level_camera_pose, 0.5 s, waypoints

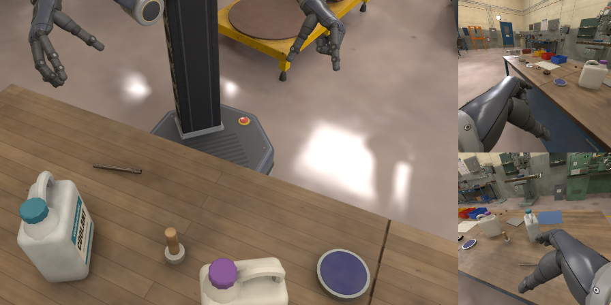R -299 480 674, 64 70 -32, -42 -3 -91, 96, tips 15 -12 123, 21 106 124, 4 106 125, -13 107 122, -28 104 102. L 179 529 736, -29 72 -63, -73 26 63, 72, tips 15 12 123, 16 -105 124, 6 -44 74, -10 -40 66, -22 -39 60. Camera 705, 0 75 66, 100 1 0
R425620418564570468458497409096t500500500i500500500m500500500r500500500l500500500 L545632434471572437427526563072t500500500i500500500m500500500r500500500l500500500

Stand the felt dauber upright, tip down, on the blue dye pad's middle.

R425634418 L545646434471572437427526563072m500500501l501500500
